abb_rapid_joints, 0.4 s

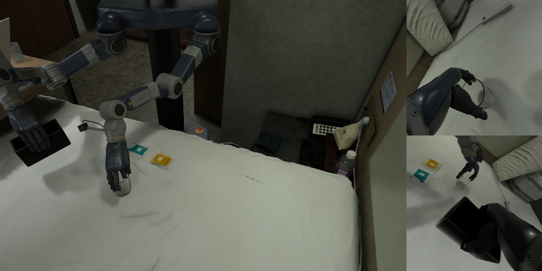R joints 56 76 -47 59 83 -93 -48, 563 -401 795, 0 0 -100, 71 71 0, 71, tips 21 5 124, 20 92 125, 3 90 126, -13 89 122, -28 95 107. L joints -33 79 -3 20 -22 -70 43, 683 -120 718, 0 0 -100, -100 -10 0, 79, tips 15 3 126, 24 -91 126, 6 -90 125, -10 -40 66, -22 -39 59. Torso joints 322. Base. Camera 1294 149 1481, -73 3 -68, 3 100 1
T_ROB_R: MoveAbsJ [55.7,76.5,-47.2,59.5,82.7,-93.3,-47.6], vmax, fine, tool0;
T_ROB_R: g_MoveTo 71.3;
T_ROB_R: Set_thumb [21.3,4.8,124.4];
T_ROB_R: Set_index [19.8,91.9,125.0];
T_ROB_R: Set_middle [3.2,90.4,125.5];
T_ROB_R: Set_ring [-12.7,89.3,121.7];
T_ROB_R: Set_little [-27.9,95.2,106.9];
T_ROB_L: MoveAbsJ [-33.3,78.7,-2.7,19.8,-21.7,-70.0,42.5], vmax, fine, tool0;
T_ROB_L: g_MoveTo 79.1;
T_ROB_L: Set_thumb [15.1,3.4,125.5];
T_ROB_L: Set_index [23.6,-91.4,126.4];
T_ROB_L: Set_middle [6.0,-90.0,125.4];
T_ROB_L: Set_ring [-9.8,-40.1,65.6];
T_ROB_L: Set_little [-21.5,-39.1,59.4];
Set_torso [322.1];
Set_base [0.0,0.0,0.0];

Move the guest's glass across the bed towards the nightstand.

T_ROB_R: MoveAbsJ [55.7,76.5,-47.2,59.5,82.7,-93.3,-47.5], vmax, fine, tool0;
T_ROB_R: g_MoveTo 56.6;
T_ROB_R: Set_thumb [20.8,45.8,117.4];
T_ROB_R: Set_index [20.7,70.8,125.1];
T_ROB_R: Set_middle [4.3,75.3,123.5];
T_ROB_R: Set_ring [-12.1,84.8,121.7];
T_ROB_R: Set_little [-27.6,94.9,107.5];
T_ROB_L: MoveAbsJ [-33.3,78.6,-2.7,19.9,-21.7,-70.1,42.5], vmax, fine, tool0;
T_ROB_L: g_MoveTo 51.7;
T_ROB_L: Set_thumb [15.1,-18.6,126.5];
T_ROB_L: Set_index [22.4,-78.1,125.2];
T_ROB_L: Set_middle [5.9,-76.4,123.2];
T_ROB_L: Set_ring [-9.7,-40.1,60.4];
T_ROB_L: Set_little [-20.4,-40.4,55.1];
